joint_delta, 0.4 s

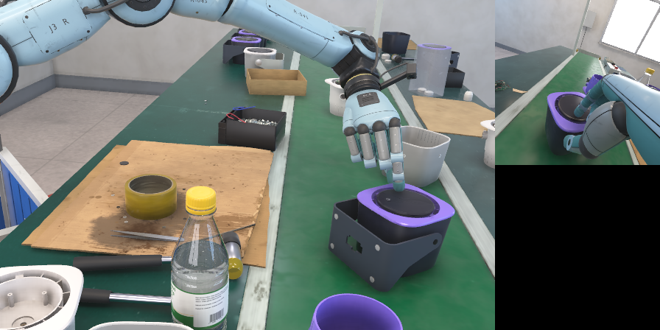R joints -78 33 22 56 -53 93 140, 605 682 109, 44 0 -90, 62 -73 30, 22, tips 17 29 149, 18 85 150, 7 52 89, -12 48 79, -25 47 71. Camera 1038 7 448, -71 58 -40, 61 79 5

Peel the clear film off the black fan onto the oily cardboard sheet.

R501500501501503496501479t501512499i500498499m500500500r500500500l500500500
